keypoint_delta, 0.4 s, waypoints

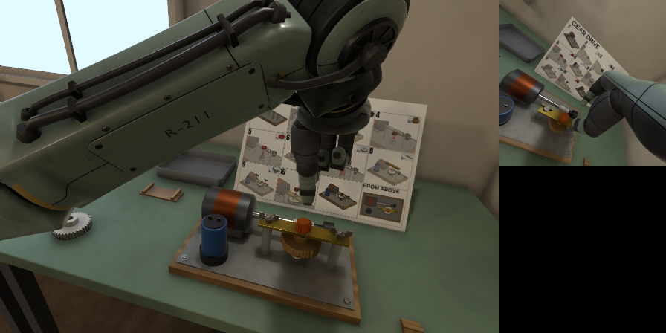R 109 211 350, 11 99 6, 35 -10 93, 20, tips 20 29 148, 20 83 150, 8 53 90, -13 48 80. Camera 410, 3 47 88, 100 -7 0

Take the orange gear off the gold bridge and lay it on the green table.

R528515514479499488469506483t500500500i500500500m500500501r500500500
